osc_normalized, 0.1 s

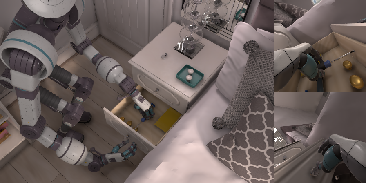R 531 -195 376, 46 89 0, 82 -43 38, 35, tips 20 36 152, 34 91 155, 9 91 154. L 589 23 373, 23 -11 -97, -88 39 -25, 25, tips 21 -34 153, 33 -77 154, 9 -80 154. Base. Camera 793 -895 2018, -15 55 -82, 97 23 -3

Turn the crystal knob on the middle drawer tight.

[-0.012, 0.005, -0.023, 0.000, 0.000, 0.000, 0.34, -0.002, -0.008, -0.002, 0.000, 0.000, 0.000, 0.000, 0.000, 0.000, 0.000, 0.000, 0.000, 0.000, 0.000, 0.000, 0.83, 0.000, 0.000, 0.000, 0.000, 0.000, 0.000, 0.000, 0.000, 0.000, 0.000, 0.000, 0.000]
